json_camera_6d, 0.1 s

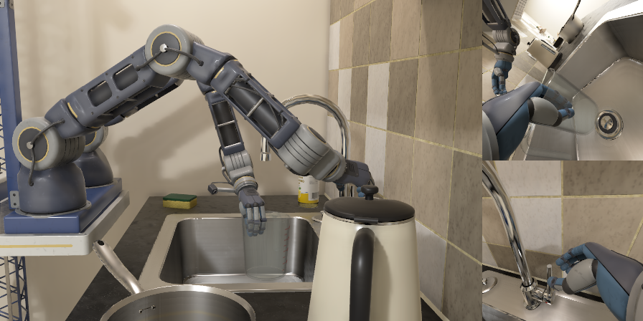R 241 56 1024, 10 51 85, 99 -8 -7, 24, tips 12 21 104, 18 58 106, 3 58 105, -10 59 102. L 26 181 1180, 9 99 -13, -28 15 95, 0, tips 15 -35 104, 18 -46 105, 5 -42 104, -11 -42 102. Camera 546, 0 -99 -16
{"right": {"position": [0.241, 0.056, 1.024], "rotation": [-0.028, -0.856, 0.516, 0.994, -0.078, -0.075], "gripper": 0.024, "thumb": [0.012, 0.021, 0.104], "index": [0.018, 0.058, 0.106], "middle": [0.003, 0.058, 0.105], "ring": [-0.010, 0.059, 0.102]}, "left": {"position": [0.026, 0.181, 1.180], "rotation": [-0.956, 0.052, -0.287, -0.277, 0.151, 0.949], "gripper": 0.000, "thumb": [0.015, -0.035, 0.104], "index": [0.018, -0.046, 0.105], "middle": [0.005, -0.042, 0.104], "ring": [-0.011, -0.042, 0.102]}}

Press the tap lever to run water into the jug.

{"right": {"position": [0.248, 0.068, 1.040], "rotation": [-0.027, -0.856, 0.516, 0.993, -0.080, -0.081], "gripper": 0.024, "thumb": [0.012, 0.021, 0.104], "index": [0.018, 0.058, 0.105], "middle": [0.003, 0.058, 0.105], "ring": [-0.010, 0.059, 0.102]}, "left": {"position": [0.025, 0.167, 1.178], "rotation": [-0.956, 0.049, -0.288, -0.277, 0.159, 0.948], "gripper": 0.000, "thumb": [0.015, -0.064, 0.087], "index": [0.016, -0.028, 0.096], "middle": [0.004, -0.034, 0.100], "ring": [-0.010, -0.037, 0.100]}}
